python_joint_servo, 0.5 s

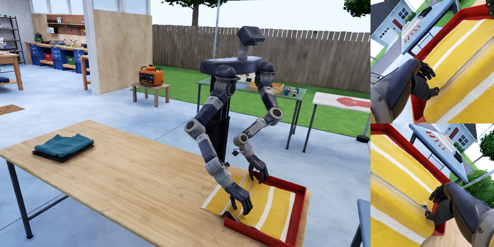R joints 87 46 -78 58 89 -54 -71, 461 -489 865, 12 5 -99, 91 38 13, 31, tips 15 24 124, 21 70 125, 4 70 125, -12 70 122, -28 72 109. L joints -43 53 -82 47 13 -81 108, 382 -230 864, 13 1 -99, -99 -8 -13, 30, tips 14 -24 124, 21 -70 125, 4 -70 125, -13 -70 122, -27 -72 109. Torso joints 705. Base. Camera 914 -1288 1627, -68 63 -37, 67 74 4
right.servo_j([1.524, 0.805, -1.354, 1.014, 1.556, -0.934, -1.236])
right.gripper.move(0.031)
right.move_thumb(0.015, 0.024, 0.124)
right.move_index(0.021, 0.070, 0.125)
right.move_middle(0.004, 0.070, 0.125)
right.move_ring(-0.012, 0.070, 0.122)
right.move_little(-0.028, 0.072, 0.109)
left.servo_j([-0.743, 0.933, -1.432, 0.815, 0.222, -1.412, 1.891])
left.gripper.move(0.030)
left.move_thumb(0.014, -0.024, 0.124)
left.move_index(0.021, -0.070, 0.125)
left.move_middle(0.004, -0.070, 0.125)
left.move_ring(-0.013, -0.070, 0.122)
left.move_little(-0.027, -0.072, 0.109)
torso.move(0.705)
base.move(0.000, 0.000, 0.000)

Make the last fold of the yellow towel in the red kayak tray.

right.servo_j([1.578, 0.849, -1.372, 1.121, 1.512, -0.996, -1.134])
right.gripper.move(0.035)
right.move_thumb(0.015, 0.022, 0.124)
right.move_index(0.021, 0.071, 0.125)
right.move_middle(0.004, 0.071, 0.125)
right.move_ring(-0.012, 0.072, 0.122)
right.move_little(-0.028, 0.074, 0.109)
left.servo_j([-0.692, 0.968, -1.439, 0.947, 0.263, -1.483, 1.840])
left.gripper.move(0.034)
left.move_thumb(0.015, -0.023, 0.124)
left.move_index(0.021, -0.071, 0.125)
left.move_middle(0.004, -0.071, 0.125)
left.move_ring(-0.013, -0.071, 0.122)
left.move_little(-0.027, -0.074, 0.109)
